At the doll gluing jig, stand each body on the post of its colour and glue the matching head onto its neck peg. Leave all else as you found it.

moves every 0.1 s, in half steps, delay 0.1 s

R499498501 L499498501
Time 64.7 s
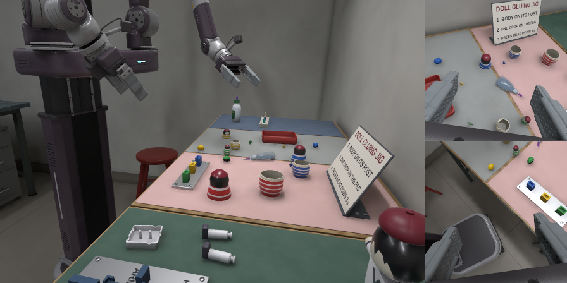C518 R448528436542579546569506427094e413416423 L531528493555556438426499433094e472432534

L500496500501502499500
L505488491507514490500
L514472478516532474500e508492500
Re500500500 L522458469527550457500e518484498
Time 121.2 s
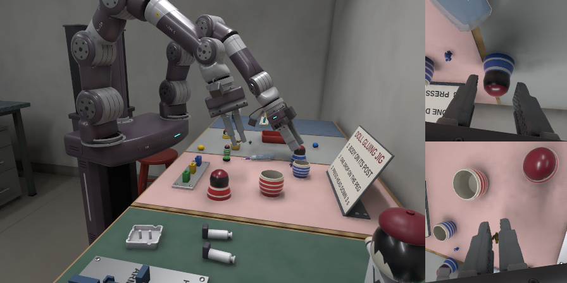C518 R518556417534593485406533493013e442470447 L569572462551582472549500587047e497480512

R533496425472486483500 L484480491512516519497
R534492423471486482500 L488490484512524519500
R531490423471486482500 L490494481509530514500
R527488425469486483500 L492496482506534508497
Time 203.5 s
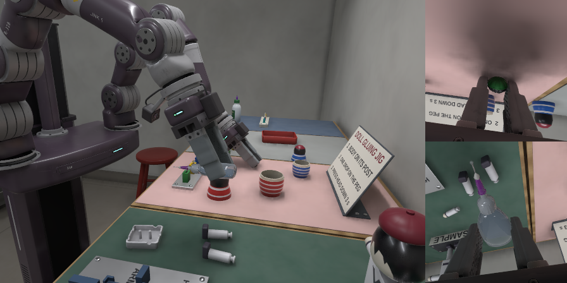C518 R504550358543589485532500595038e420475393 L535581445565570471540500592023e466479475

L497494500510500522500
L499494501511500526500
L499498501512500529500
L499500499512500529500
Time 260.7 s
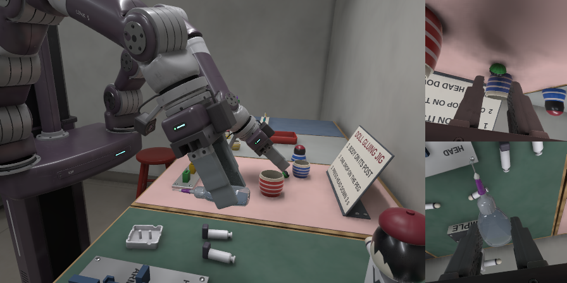C518 R507549335543589485531500595038e425479378 L550575427572569503495500600032e470483453

L514524502500502500500
L511520502
L507514501
L503508500
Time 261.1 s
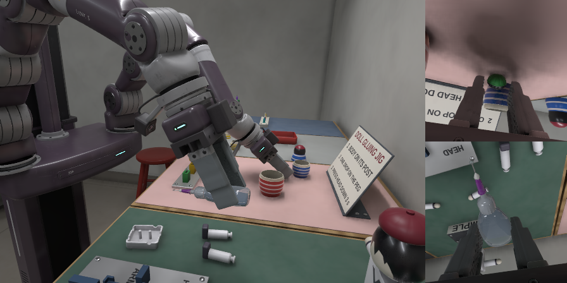C518 R507549335543589485531500595038e425479378 L553580427572570503496500600032e473487452

hold
hold
hold
L499498501499500499497
hold
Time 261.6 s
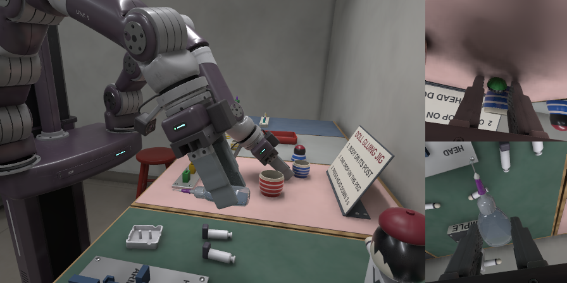C518 R507549335543589485531500595038e425479378 L553581427572569503496500600032e474488452

L499498501500500500497
hold
L499498501500500500497
hold
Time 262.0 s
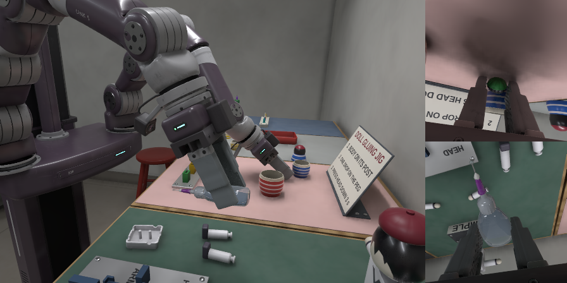C518 R507549335543589485531500595038e425479378 L553581427572569503496500600024e474488452

L499498501500500500497
hold
L497496503
L495490506
L489488512500504500500
L481488518500508500500
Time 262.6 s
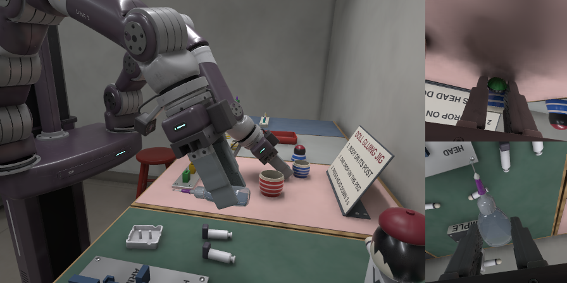C518 R507549335543589485531500595038e425479378 L553580427572569503496500600023e474487452

L475488525500514500500
L469488531501520499500
L465492536501524499500
L461498540500528500500
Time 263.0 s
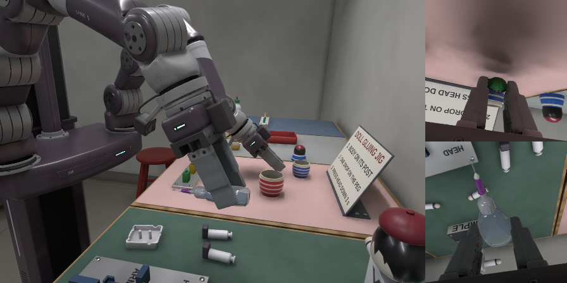C518 R507549335543589486531500595038e425479378 L548578432572569495507500600023e471482458

L461500540500528500500
L463502539500524500500
L466504532500520500500
L472504526500518500500
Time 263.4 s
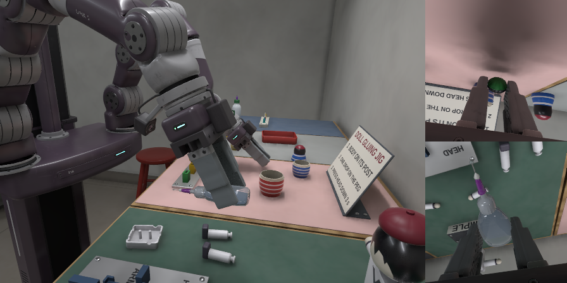C518 R507549335543589486531500595038e425479378 L539578441570569481526500596023e467478467

L480504520501512501500
L487502512501506501500
L492500506500504500500
hold
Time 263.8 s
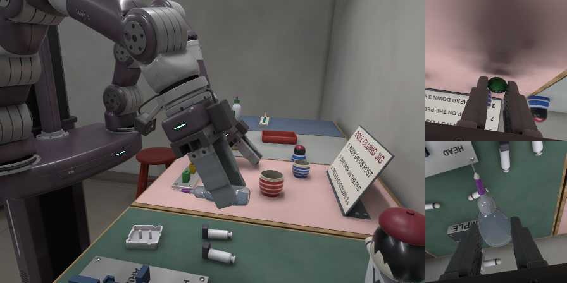C518 R507549335543589485531500595038e425479378 L535579445567569475535500594023e466476471

hold
hold
L500498500503500508500
L500500500507500517500
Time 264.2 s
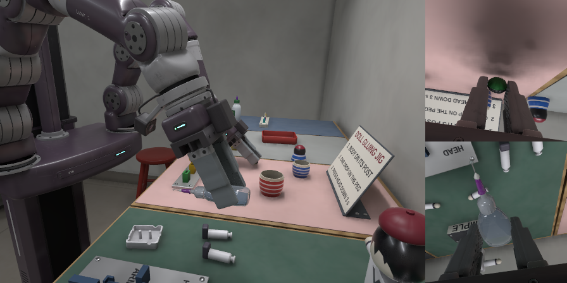C518 R507549335543589485531500595038e425479378 L535579445567569474536500593023e466476472

L499502501508500524500
L499502499510500528500
L500502500512500529500
L499502501512500529500
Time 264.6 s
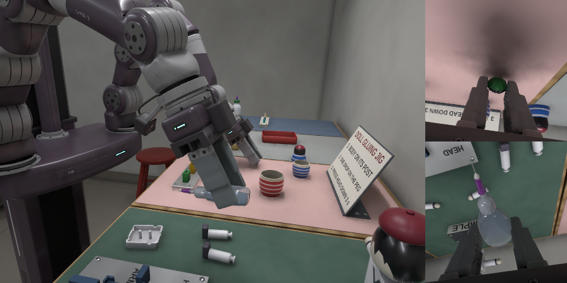C518 R507549335543589485531501595038e425479378 L535580445552583480536500593023e467475471

L499504501512500529500
L497504500512500529500
L497504500512500529500
L497506500510500528500
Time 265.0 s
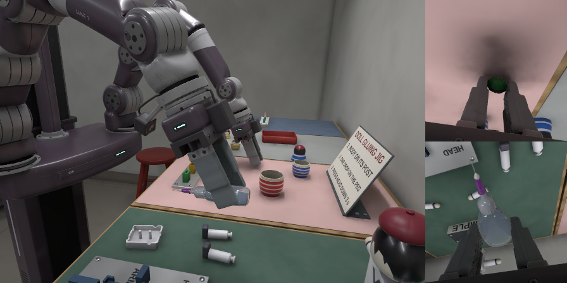C518 R507549335543589485531501595038e425479378 L535581445535593487536500593023e469476470

L497506500508500524500
L499504501507500517500
L499502501505500510500
L499502501502500504509
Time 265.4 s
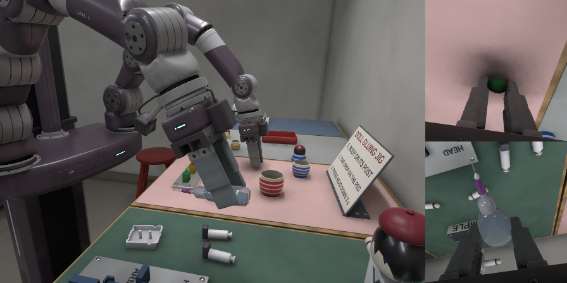C518 R507549335543589485531501595038e425479378 L535582445518598493536500593023e474480468

hold
L497502500499500499500
L497498500495500490500
L499494501493500483500
